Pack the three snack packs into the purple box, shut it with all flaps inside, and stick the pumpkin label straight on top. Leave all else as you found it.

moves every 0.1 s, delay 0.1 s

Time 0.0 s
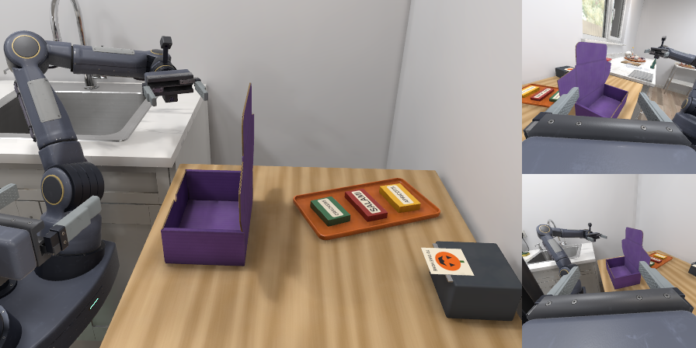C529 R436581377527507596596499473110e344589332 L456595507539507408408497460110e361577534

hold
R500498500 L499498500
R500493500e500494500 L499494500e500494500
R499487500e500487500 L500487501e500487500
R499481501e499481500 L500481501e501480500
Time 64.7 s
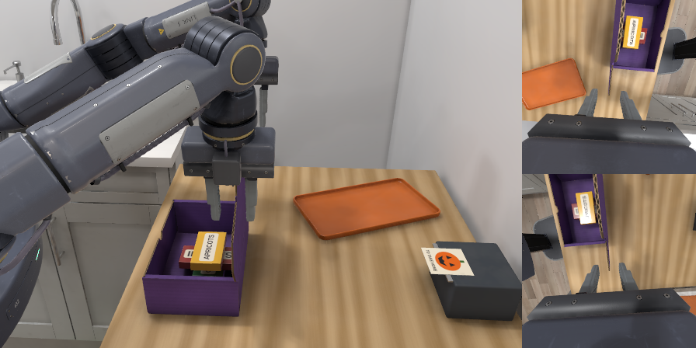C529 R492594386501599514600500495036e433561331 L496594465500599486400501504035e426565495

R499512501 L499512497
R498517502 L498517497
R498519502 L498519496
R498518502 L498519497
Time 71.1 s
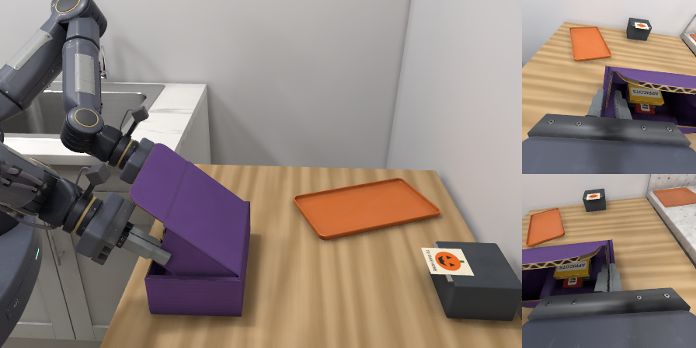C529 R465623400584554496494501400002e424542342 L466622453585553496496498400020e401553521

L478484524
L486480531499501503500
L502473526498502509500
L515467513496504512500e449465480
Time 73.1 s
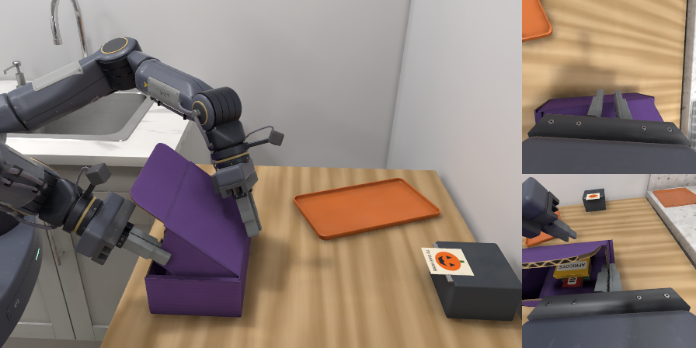C529 R465623399584554495494501400002e424542342 L499632424529589464484468407020e427573502

L498511496
hold
hold
hold
R499498500501500499521
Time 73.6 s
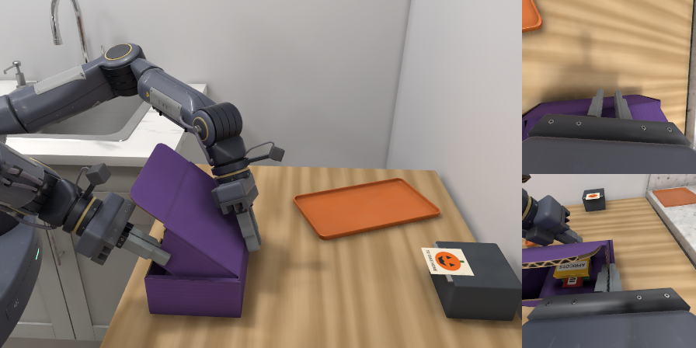C529 R464623399584554495494501400002e424542342 L499636422529589464485468407020e429576500

hold
hold
R499499500500500499500
hold
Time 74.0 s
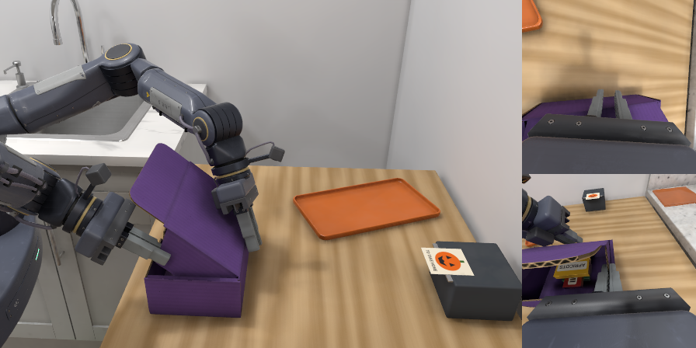C529 R465623399584554495494501400016e423542342 L499636422529589465485468407020e429576500

hold
R496497500
R489492500
R479486498500500501500
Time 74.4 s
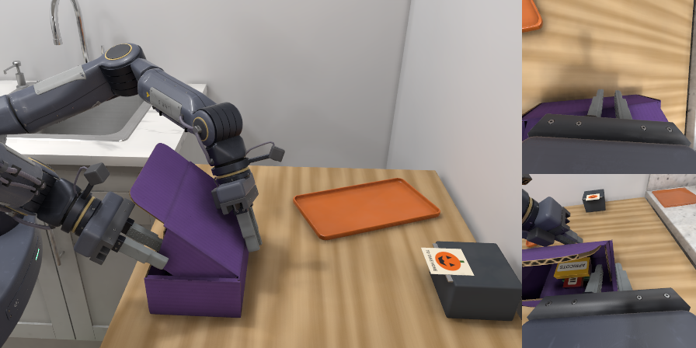C529 R464623399584553495494501400023e423542342 L499636422529589465485468407020e429576500

R468480496500499504500
R462475495500499507500
R462471497500500509500e422466489
R467466505500500509500e421472494
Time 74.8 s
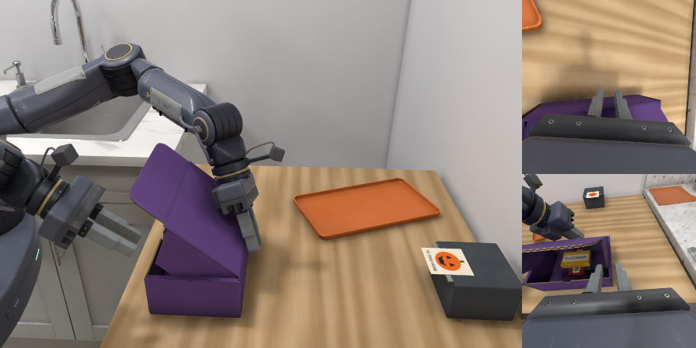C529 R451614397581559496495501400023e408532340 L499636422529589464485468407020e429576500

R481463518500499506500e451485500 L499500500
R494461530
R502465537
R506472541
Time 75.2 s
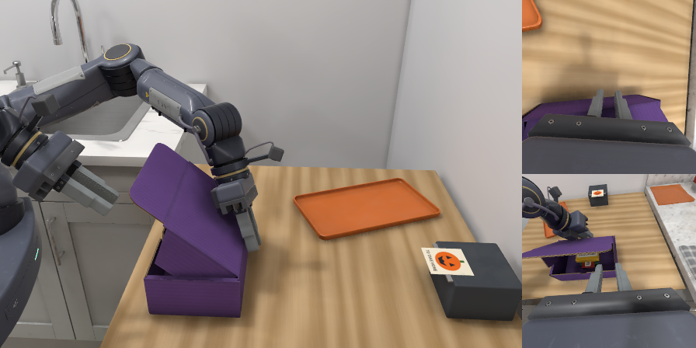C529 R445597408577564497495500400023e393526340 L499636422529589464485468407020e429576500

R510481543
R511487542
R509492533
R506495523
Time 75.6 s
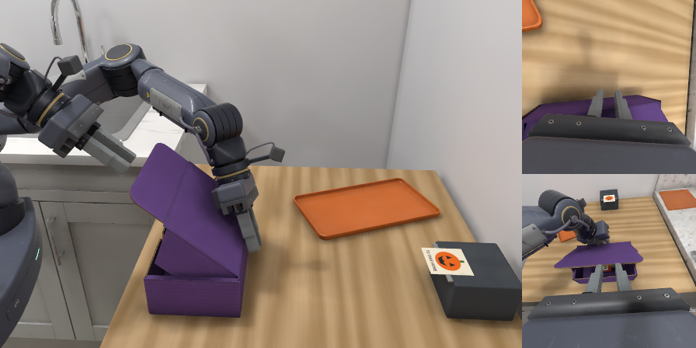C529 R449592423576565496495500400023e409529349 L499636422529589464485468407020e429576500

R502498510
R499499503500500500500
R499499500
hold
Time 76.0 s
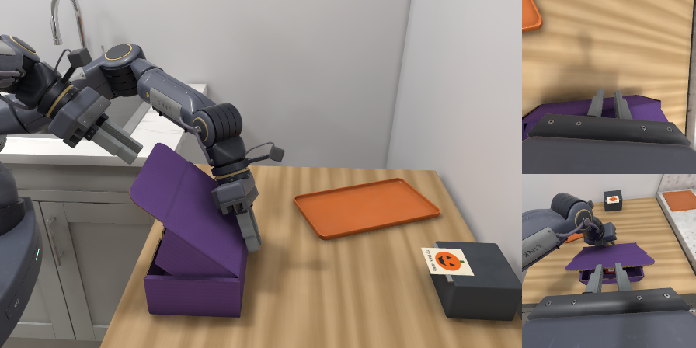C529 R450591427576564496495500400023e414531355 L499636422529589464485468407020e429576500

R500502499
R502507499e507504500
R504511499e510506502
R505513500
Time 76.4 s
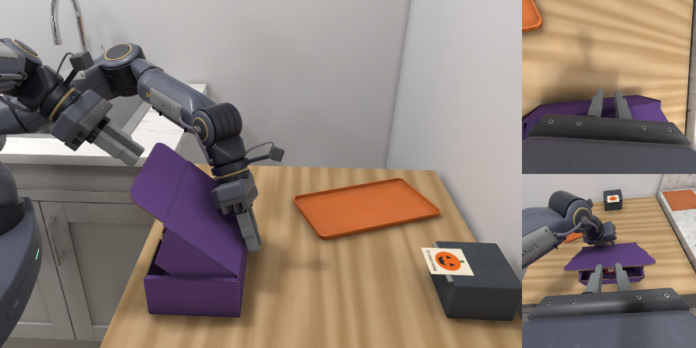C529 R451593427576565496495500400023e415531355 L499636422529589464485468407020e429576500

R502513500
R497513500
R494515499500500499500
R493517500500500498500
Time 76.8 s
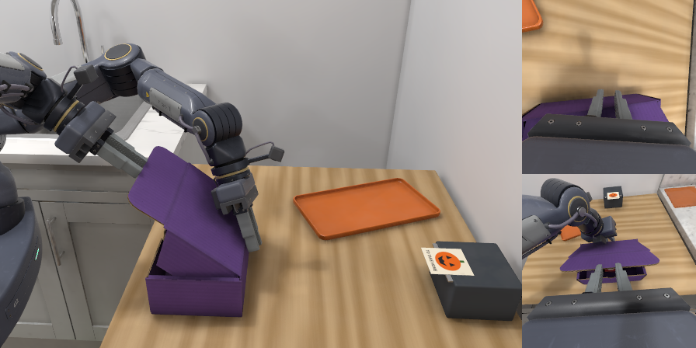C529 R451598427577564496495500400023e418533356 L499636422529589464484468407020e429576500

R493518500500500498500
R495520500500500497500
R498520500500500496500
R500523499499500495500
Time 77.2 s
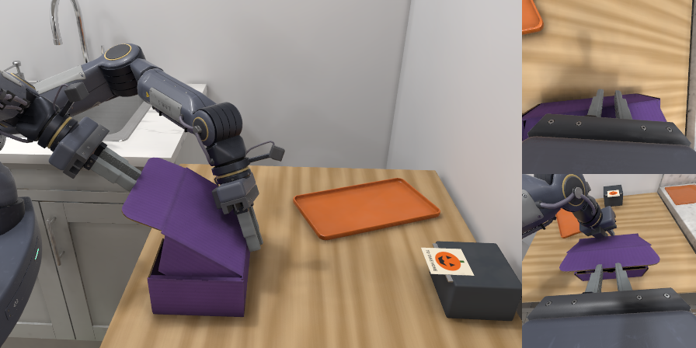C529 R447605427579561497495500400023e420534361 L500636422530589464484468407020e429576500

R503525499499500494500e518514520
R507525499499500494500e520516521
R509524498500500494500e518516519
R511522498500500494500 L496501499500500499500
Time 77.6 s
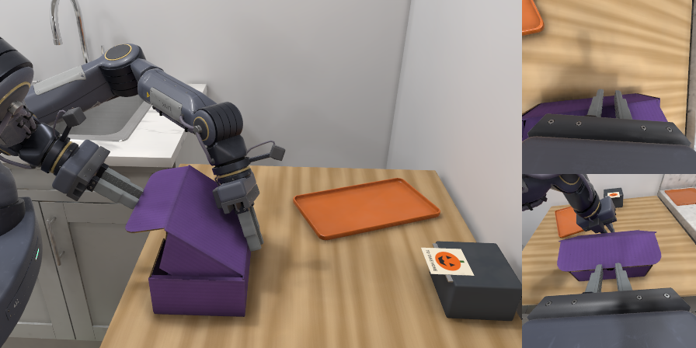C529 R448614427584555496495500400023e426539369 L500636422530589464484468407020e429576500

R513521498 L497501499500500498500
R516518498499501498500 L497500499500500497500
R518516498 L498500499500500496500
R519514498500500499500 L498500499499500495500
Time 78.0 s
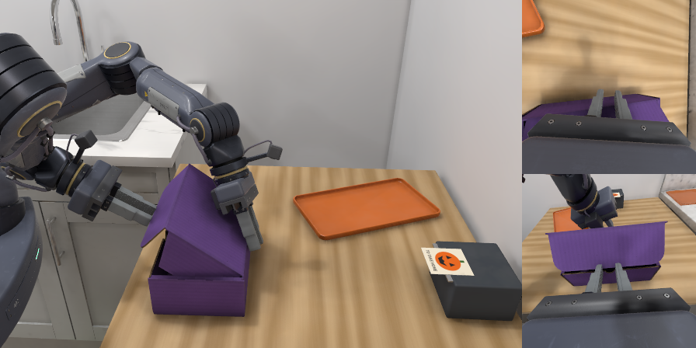C529 R454623426586551496495500400023e432544375 L500635422532588464483468407020e428575501

R516511498 L498501499499500495500
R509506499
hold
hold
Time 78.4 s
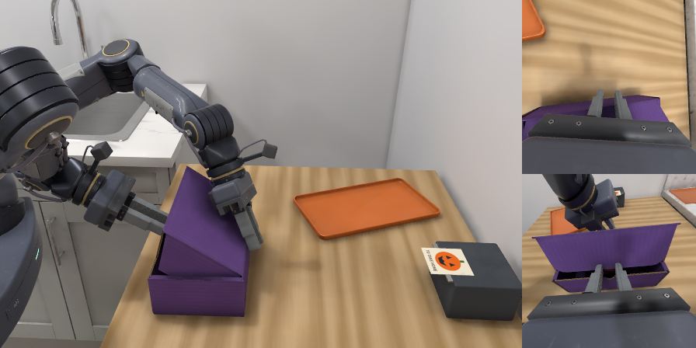C529 R459626426586550496496500400023e435547374 L500635422536586464481469407020e427574502

hold
L499500500499499494500e498500505
L500500500499499489500
L501499500499499485500
R499498498 L501499500499499484500
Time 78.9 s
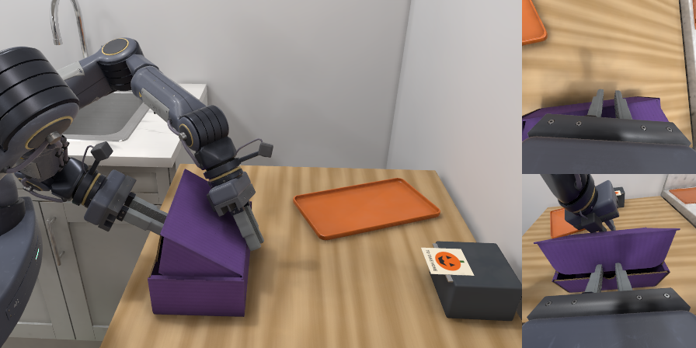C529 R459626426586550496496500400023e435548374 L500635422542583464480470407020e426574503

R493494494499500500500 L501498500499499483500
R486490487497499501500 L501498500499500483500
R482488472493497503500 L500498500499500482500
R485488456489495505500e475477456 L500498500499500482500
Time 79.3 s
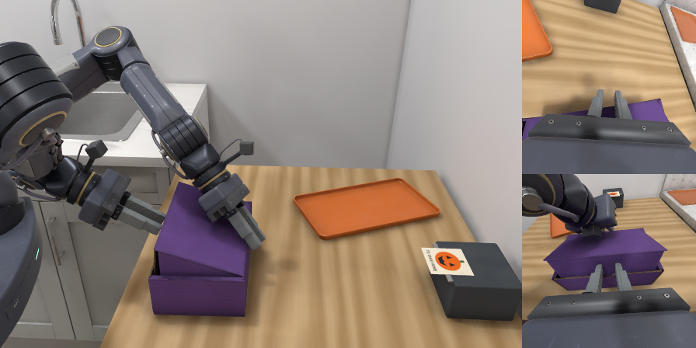C529 R456625424586551496496498400023e433545373 L501634422560571464474475407020e423568505

R492489447487494506500e465475443 L500497500498500483500
R500491445486494507500e453475440 L501498499498500484500
R509491446486493506500e442475443 L501497500498500485500
R517492449486493505500 L500498500498500487500
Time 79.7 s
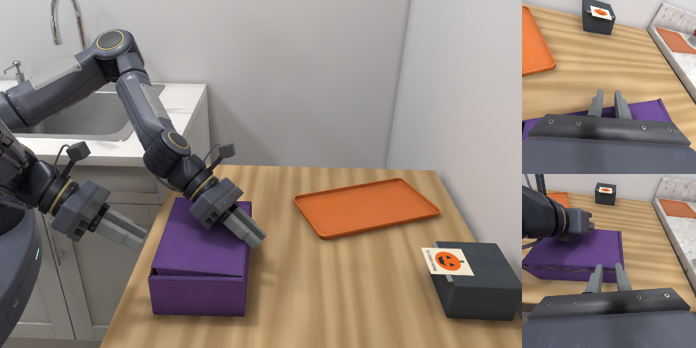C529 R453620404582556493505481402023e419535352 L501633422575556464469481407020e423572508

R524492451486492504500 L500498500499500490500
R530492455485491503500 L500498500499500492500
R538493465484491501500 L500499500499500494500
R547494478483491499500 L501500500
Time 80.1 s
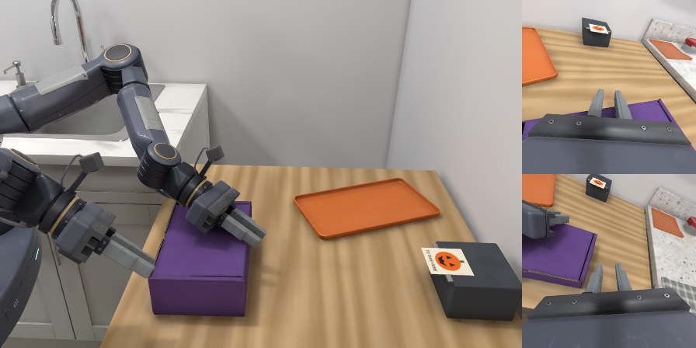C529 R463617384580559491517463409023e395527338 L502632422582545463466485407020e424580512

R552497495484492497500 L501498501499500502500
R553498506486492496500 L500494502499500506500
R555498513486492495500 L499487506501500510500
R554497515486493495500e546525506 L495480512502499513500
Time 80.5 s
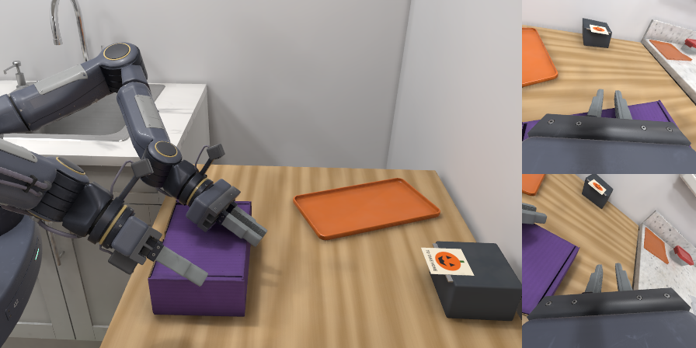C529 R484616379583555488526443422023e405532336 L502631423580547463467483407020e423577511

R554498516486493495500e544526509 L490477526505498513500
R554499516486492495500e539525512 L486479540507498512500e467452503
R554499517486492494500e536524515 L484481549509498511500e466463510
R554498518486492494500e534525517 L484483550509498511500e468475514
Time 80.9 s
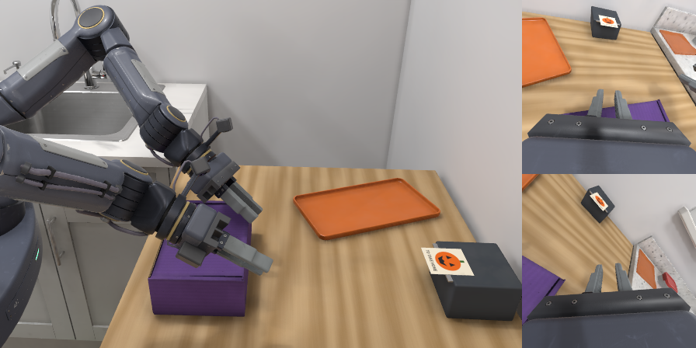C529 R506616385587547486529427438023e421542339 L499623432572562468472484405020e414557509

R554498518486492495500 L483484549509498511500e472484516
R553499517486492495500 L483484548509498510500e474491517
R555499518486492494500 L483483549509498510500
R554501518486492494500 L484484547509498510500
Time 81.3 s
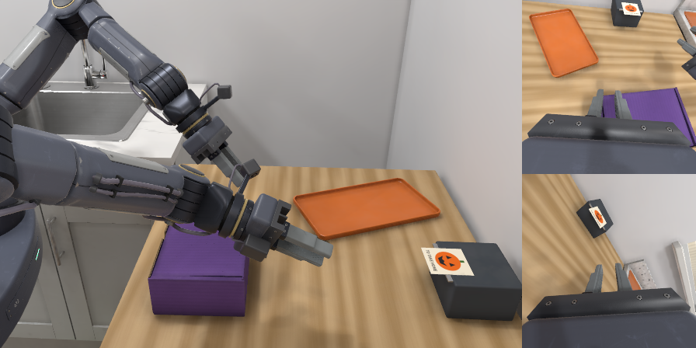C529 R529615391592538487529414458023e433551346 L492616453562575479476492403020e401548516

R553504518486492495500 L487486538507499509500
R550510518486492495500 L490491526505499507500
R548518518486493495500 L495495514
R543524517486493495500
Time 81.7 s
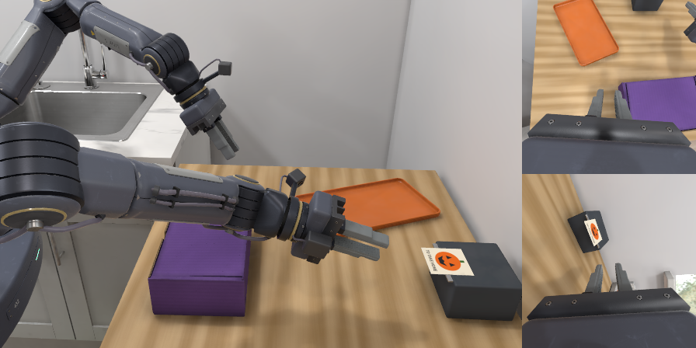C529 R551617397595528491526406479023e443563357 L487611468553584488479499402020e393546519

R532523515488494496500
R521519511492496497500
R510511508496498498500 L498499499
hold
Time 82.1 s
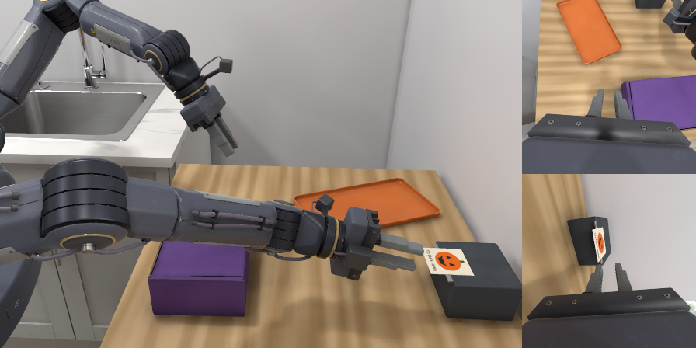C529 R566626402597522493522402498023e450577366 L487610470552585488479499402020e392546520

hold
hold
hold
hold
hold
